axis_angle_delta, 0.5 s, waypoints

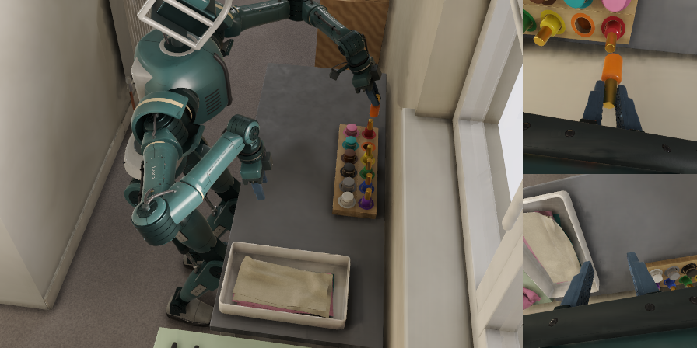R 303 -263 202, 21 2 -98, -9 100 0, 46. L 575 179 167, 46 -5 -88, 11 99 1, 16. Base. Camera 491 -1268 1399, -12 65 -75, 98 19 0

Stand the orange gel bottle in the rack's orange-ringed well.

right position: 0.0 0.0 0.0
left position: -0.2 -6.0 -0.8; rotation: -0.10 -0.02 -1.00 4.0; gripper: 0.0
base: 0.0 0.0 0.0
